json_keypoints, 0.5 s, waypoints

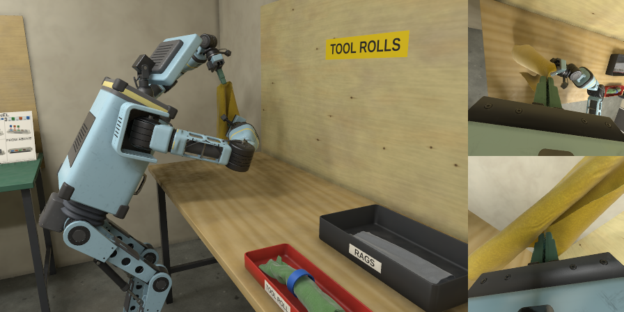R 565 125 217, 17 98 2, 47 -10 88, 2. L 550 155 419, 21 -35 -92, -17 -93 31, 2. Base. Camera -194 -1521 501, 41 88 -24, 90 -43 -2
{"right": {"points": [544.3, 7.1, 214.8, 560.1, 126.3, 207.6, 570.3, 124.1, 226.8]}, "left": {"points": [524.8, 196.5, 529.3, 547.9, 144.5, 423.0, 551.7, 165.5, 415.9]}, "base": [0.0, 0.0, 0.000]}

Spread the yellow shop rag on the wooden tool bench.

{"right": {"points": [545.5, -25.1, 260.9, 559.4, 92.1, 236.9, 571.4, 92.2, 252.9]}, "left": {"points": [529.1, 198.4, 522.6, 550.6, 144.2, 417.3, 559.4, 161.9, 411.9]}, "base": [0.0, 0.2, 0.000]}
